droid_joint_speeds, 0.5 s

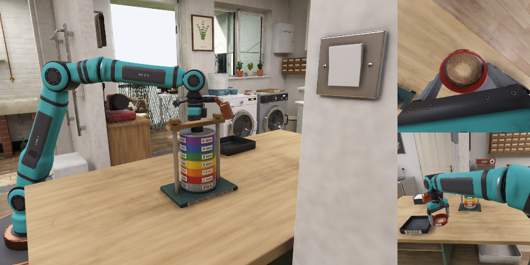R joints -28 19 78 0 82 3, 764 366 81, 0 0 -100, -42 91 0, 99. Base. Camera 1343 -486 342, -54 81 -23, 84 55 -2

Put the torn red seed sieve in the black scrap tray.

[-0.12, 0.36, -0.55, -0.01, 0.18, 0.05, 0.19, 0.000, 0.000, 0.000]
